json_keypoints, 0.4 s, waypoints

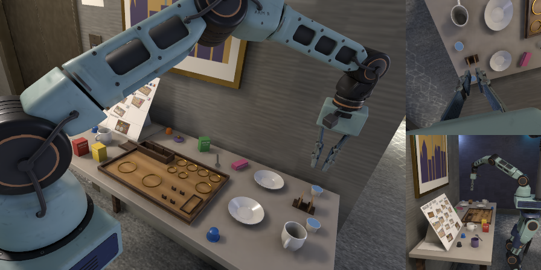R 582 -372 190, 12 1 -99, 0 100 1, 17. Base. Camera -70 -339 521, 77 43 -46, 53 -84 10
{"arm": {"points": [567.9, -372.6, 309.0, 582.5, -389.9, 189.8, 582.5, -353.3, 190.1]}, "base": [0.0, 0.0, 0.000]}

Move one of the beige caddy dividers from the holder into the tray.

{"arm": {"points": [579.9, -393.4, 199.0, 600.7, -411.8, 80.8, 600.9, -375.3, 80.8]}, "base": [0.1, 0.0, 0.000]}
